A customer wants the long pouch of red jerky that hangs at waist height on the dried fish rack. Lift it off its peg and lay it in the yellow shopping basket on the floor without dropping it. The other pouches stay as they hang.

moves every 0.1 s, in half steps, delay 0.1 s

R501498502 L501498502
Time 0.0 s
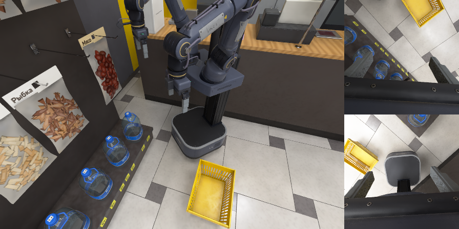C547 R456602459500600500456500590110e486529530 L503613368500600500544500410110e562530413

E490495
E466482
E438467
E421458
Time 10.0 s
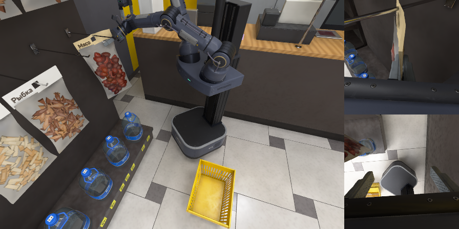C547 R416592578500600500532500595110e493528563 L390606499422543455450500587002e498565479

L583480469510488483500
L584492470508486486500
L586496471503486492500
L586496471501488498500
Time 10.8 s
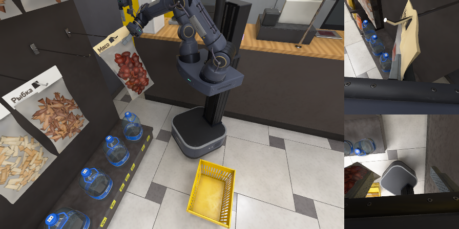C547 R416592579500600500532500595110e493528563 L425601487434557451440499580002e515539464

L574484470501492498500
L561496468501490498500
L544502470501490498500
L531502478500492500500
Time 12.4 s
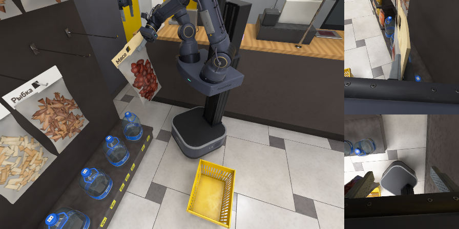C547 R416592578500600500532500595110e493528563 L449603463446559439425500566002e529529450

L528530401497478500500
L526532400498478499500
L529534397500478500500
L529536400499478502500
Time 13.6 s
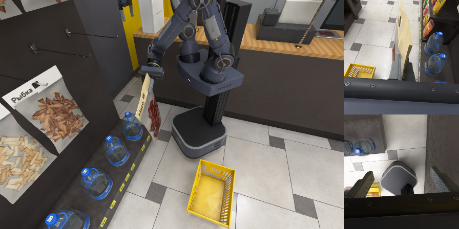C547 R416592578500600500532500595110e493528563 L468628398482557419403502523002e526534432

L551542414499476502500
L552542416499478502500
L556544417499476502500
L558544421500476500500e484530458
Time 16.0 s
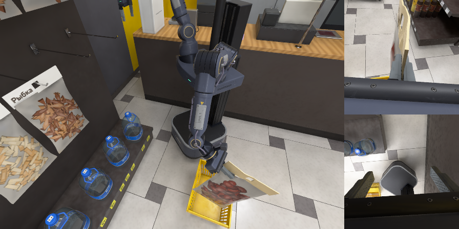C547 R416591578500600500532500595110e493528563 L566680316570556455449494414002e533578379

L560496490498478503500
L543494492499484502500
L530494497499490502500
L516496499
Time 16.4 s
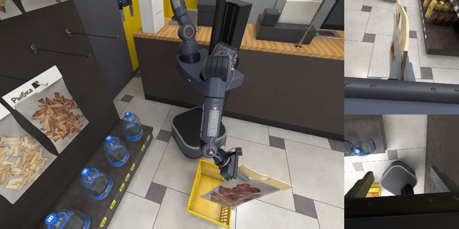C547 R416591578500600500532500595110e493528563 L579679314575557466464492407002e540580376

hold
hold
hold
hold
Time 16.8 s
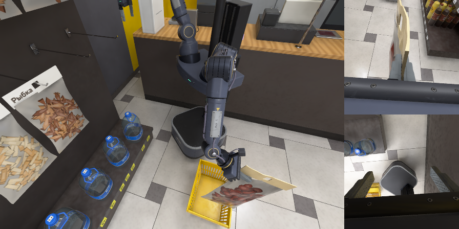C547 R416591578500600500532500595110e493528563 L581679313575557468466492406002e541580375

hold
L498496503
L496496505
hold
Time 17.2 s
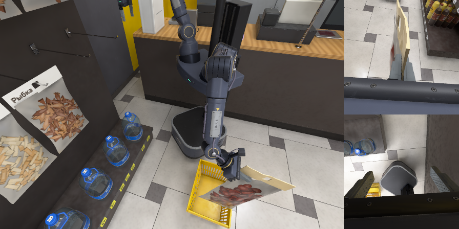C547 R416591578500600500532500595110e493528563 L580679313575557468466492406002e541580375

hold
hold
L502498501
hold
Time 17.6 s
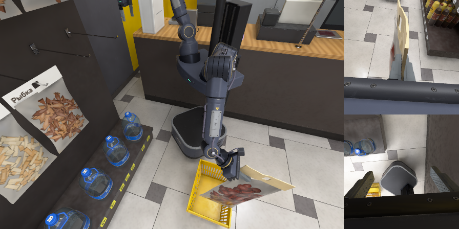C547 R416591578500600500532500595110e493528563 L580679314575557468466492406002e541580375

R502504501 L502502501
R502514501e498514499 L502512501e501516498
R502524501e498528499 L502522501e503526500
R502532501e498536499 L500530503e500534500
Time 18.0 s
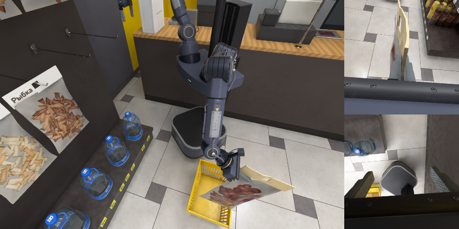C547 R416593578500600500532500595110e493529563 L580681314575557468466492406002e541581375

R500536503e498538499 L499534502e500538500
R502544504e497540500 L499542502e498546499
R502552501e497542500 L502550501e497552498
R502546501e498540499 L502542501e498546499
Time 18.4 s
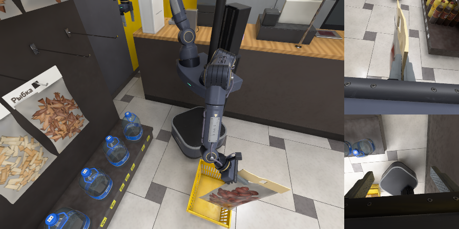C547 R416601578500600500532500595110e493538563 L580689314575557468466492406002e541590375

R503540502e498540499 L502538501e500542500
R503538502e500542500 L502536501e500540500
R502538501e497542500 L500538503e500542500
R500540503e497542500 L499538502e500542500
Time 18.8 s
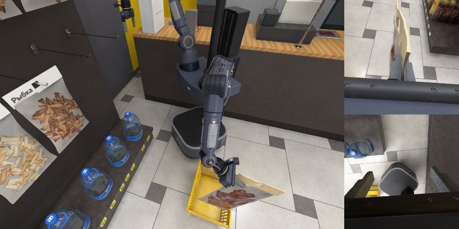C547 R416611578500600500532500595110e493547563 L580699314575557468466492406002e541600375

R500544503e497542500 L499540502e498546499
R502542501e498542499 L502538501e498542499
R502538501e498540499 L502534501e500540500
R502538501e498540499 L502536501e500540500
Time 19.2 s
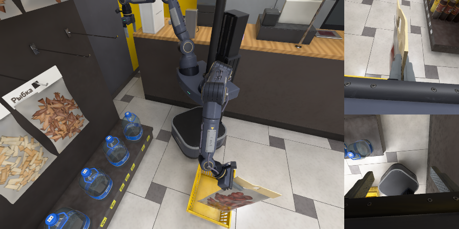C547 R416620578500600500532500595110e493556563 L580708314575557468466492406002e541609375

R503540502e498542499 L500538503e500542500
R502542501e498544499 L500540503e500544500
R500542503e499544502 L500540500e498546499
R500542503e497542500 L500542500e498546499
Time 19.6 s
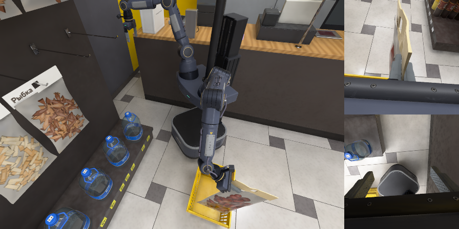C547 R416629578500600500532500595110e493565563 L580717314575557468466492406002e541617375

R502540501e498542499 L500538500e500542500
R502540501e498542499 L502538501e500542500
R503540502e500542500 L500538503e500542500
R502540501e500542500 L500538503e500542500
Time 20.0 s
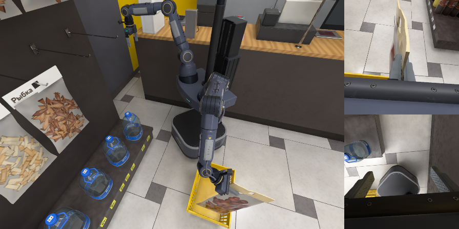C547 R416638578500600500532500595110e493574563 L580726314575557468466492406002e541627375

R502540501e497542500 L500536500e500542500
R500542503e497542500 L500538500e498544499
R500538503e498540499 L502538501e498542499
R502540501e498540499 L500538503e500542500
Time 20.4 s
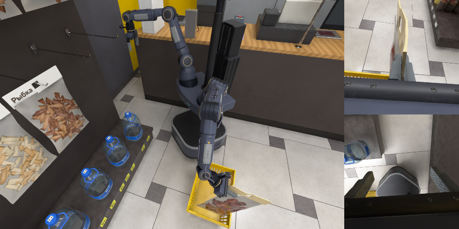C547 R416647578500600500532500595110e493583563 L580735314575557468466492406002e541636375

R502534501e500540500 L502532501e500536500
R502528501e500540500 L500524500e500532503
R502518501e498530499 L499516502e500522503
R502510501e498516499 L500508503
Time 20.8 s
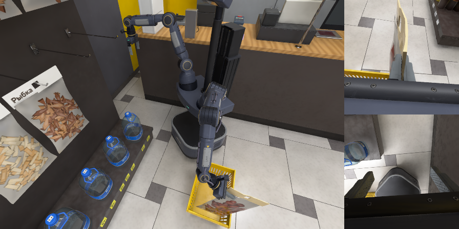C547 R416655578500600500532500595110e493592563 L580743314575557468466492406002e541644375

R500502503e497502500
hold
L500498500
hold
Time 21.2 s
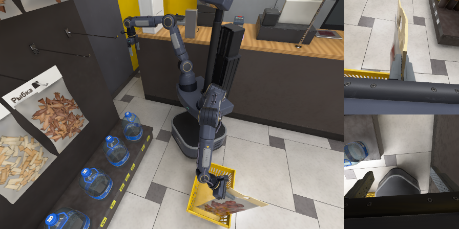C547 R416656578500600500532500595110e493593563 L580744314575557468466492406002e541645375

hold
L499516512
L497536525500500503500
L495556541502500507500
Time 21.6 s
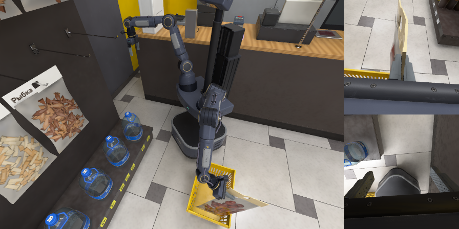C547 R416656578500600500532500595110e493593563 L580745314575557468466492406002e541646375

L495568554504500508500
L494574562504500508500
L492574564504500508500
L493570567504500508500
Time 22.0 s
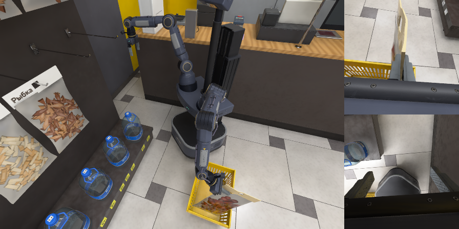C547 R416656578500600500532500595110e493593563 L579760325572562469466492406002e537652375

L492570568504500508500
L492566568504500508500
L493568570504502508500e483544503
L495566568504502508500e481544506
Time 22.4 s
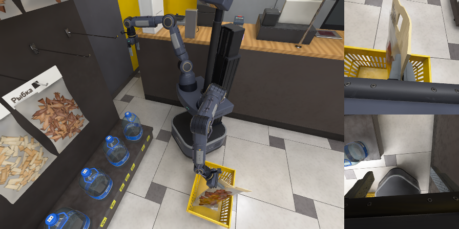C547 R416656578500600500532500595110e493593563 L577775340569566471467493406002e532660376

L495566568504500508500e480548507
L492566568504500508500e476552512
L491568566504500508500
L493572567504500508500
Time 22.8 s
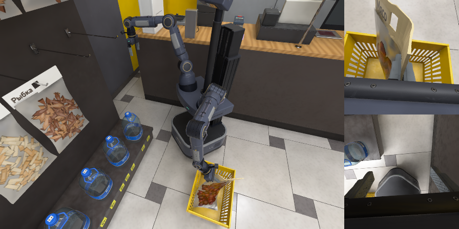C547 R416656578500600500532500595110e493593563 L576790355565571472466494406002e527671377

L494574565504500511500
L494572558504500511500
L494576555506502509500
L494582552506502509500
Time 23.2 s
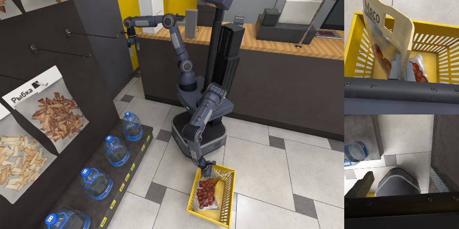C547 R416656578500600500532500595110e493593563 L574806368560576474467495406002e524685381

L496584546503500510500
L495576534503500510500
L496566522504500508500e521554508
L498556513504500508500e525544503
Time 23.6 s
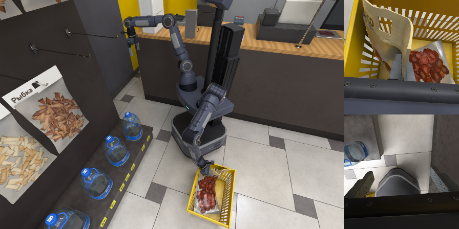C547 R416656578500600500532500595110e493593563 L573824378555580477466496406002e524701386

L498544506e521534505
L499524502
L500508500500500503500
hold
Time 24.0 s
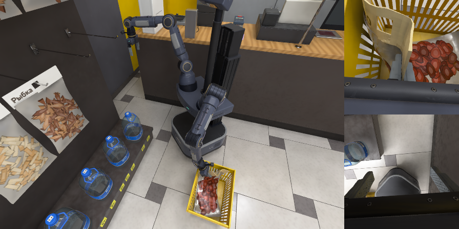C547 R416656578500600500532500595110e493593563 L573833380553582478467497406002e529708387

hold
hold
hold
L500500497
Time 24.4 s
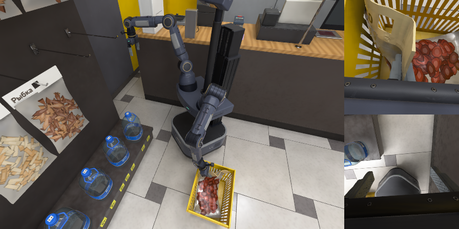C547 R416656578500600500532500595110e493593563 L573833380552583479467497406002e529708387

hold
hold
hold
L499500502500502500540
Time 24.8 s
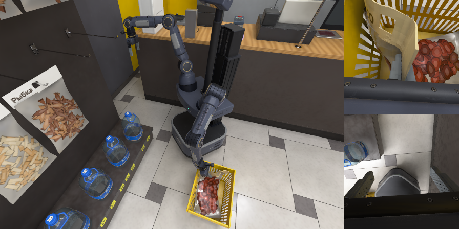C547 R416656578500600500532500595110e493593563 L573834380552583479467497406002e529708387

L498496503500502500540
L492478504499502502540
L486454505499500502540
L480426507500500500540
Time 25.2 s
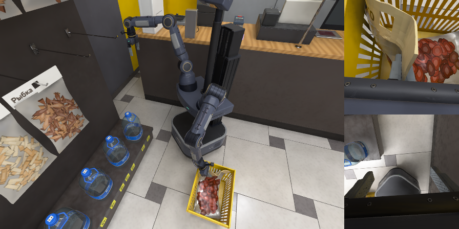C547 R416656578500600500532500595110e493593563 L572832381552583478466496406002e527707387

L474408511500500500540
L473400513500500500540
L473400513500500500535
L476412512
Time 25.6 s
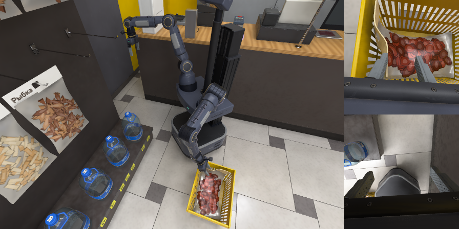C547 R416656578500600500532500595110e493593563 L567813383551583478465496406059e518689386

L482426511
L492458507e496460499
Le504484495
hold
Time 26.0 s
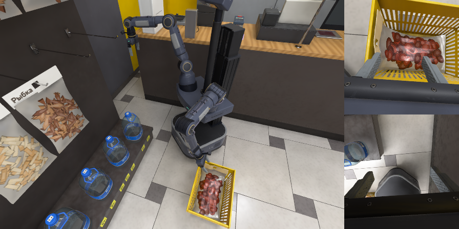C547 R416656578500600500532500595110e493594563 L562798385551583477465496406080e514674386

hold
hold
L500500500
hold
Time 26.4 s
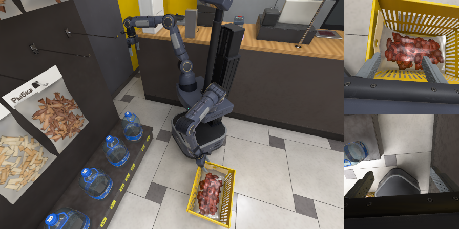C547 R416656578500600500532500595110e493593563 L562798385551583478466496406080e515674386

hold
hold
hold
hold
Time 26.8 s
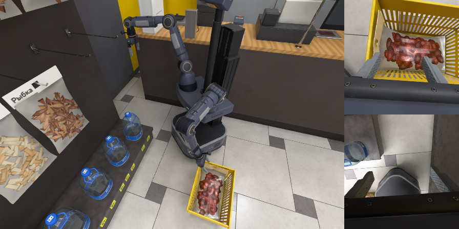C547 R416656578500600500532500595110e493593563 L562798385551583478466496406080e515674386

hold
hold
hold
hold
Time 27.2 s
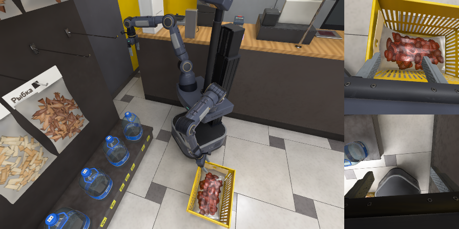C547 R416656578500600500532500595110e493593563 L562798385551583478466496406080e515674386

done
